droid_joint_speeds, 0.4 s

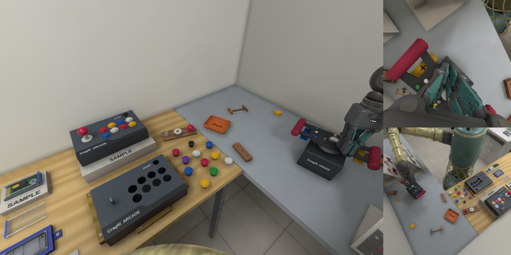R joints 123 57 61 107 110 90 38, 681 -331 153, -12 -2 -99, -11 99 0, 7. Torso joints 518. Base. Camera 130 28 575, 71 26 -65, 34 -94 0

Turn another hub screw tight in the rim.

[-0.03, 0.01, 0.03, -0.01, 0.00, 0.00, 0.15, 0.81, 0.002, 0.000, 0.000, 0.000]
